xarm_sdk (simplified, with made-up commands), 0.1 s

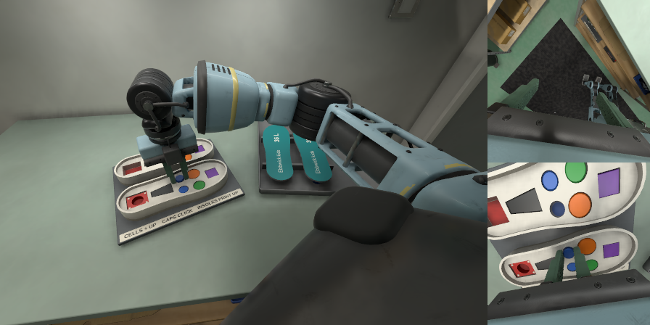R 549 -164 48, -1 0 -100, -25 -97 0, 20. L 358 480 320, 0 0 -100, 0 -100 0, 110. Base. Head -41 44. Camera 187 -55 422, 54 -48 -69, -66 -75 0
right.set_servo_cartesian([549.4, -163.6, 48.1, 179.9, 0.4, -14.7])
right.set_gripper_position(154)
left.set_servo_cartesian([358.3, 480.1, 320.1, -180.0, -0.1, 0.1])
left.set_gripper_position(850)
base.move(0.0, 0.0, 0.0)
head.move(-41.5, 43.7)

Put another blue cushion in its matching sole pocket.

right.set_servo_cartesian([549.4, -163.6, 47.1, 179.8, 0.5, -14.7])
right.set_gripper_position(270)
left.set_servo_cartesian([358.6, 480.1, 320.0, -180.0, -0.1, 0.1])
